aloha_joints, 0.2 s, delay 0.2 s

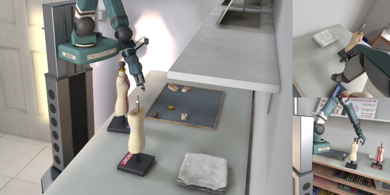R joints 14 22 119 6 41, 578 -98 257, 15 37 -92, 67 -72 -18, 30, tips 16 16 125, 15 78 126, 6 44 74. Torso joints 730. Base. Camera 1542 -1178 861, -60 68 -42, 74 67 3
[0.250, 0.379, 2.080, 0.112, 0.723, 0.31, 0.016, 0.016, 0.125, 0.015, 0.078, 0.126, 0.006, 0.044, 0.074, 0.730, 0.000, 0.000, 0.000]

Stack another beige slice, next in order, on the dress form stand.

[0.119, 0.397, 2.039, 0.308, 0.473, 0.31, 0.015, 0.016, 0.125, 0.015, 0.078, 0.126, 0.006, 0.044, 0.075, 0.730, 0.000, 0.000, 0.000]
